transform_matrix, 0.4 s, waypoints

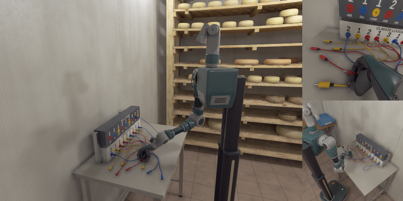R 477 -46 -3, 27 38 -88, 81 -58 0, 1, tips 18 34 106, 20 56 109, 7 44 69, -10 40 61, -21 39 55. Base. Camera 411 1027 733, -1 -96 -27, -100 1 -2
matrix: 0.515 0.813 0.273 0.477 0.718 -0.583 0.380 -0.046 0.468 0.000 -0.884 -0.003; gripper: 0.001; thumb: 0.018 0.034 0.106; index: 0.020 0.056 0.109; middle: 0.007 0.044 0.069; ring: -0.010 0.040 0.061; little: -0.021 0.039 0.055
base: 0.000 0.000 0.000

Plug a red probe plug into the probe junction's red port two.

matrix: 0.516 0.813 0.271 0.475 0.718 -0.583 0.380 -0.049 0.467 -0.001 -0.884 0.000; gripper: 0.000; thumb: 0.018 0.040 0.103; index: 0.020 0.046 0.104; middle: 0.007 0.044 0.064; ring: -0.010 0.041 0.057; little: -0.021 0.040 0.053
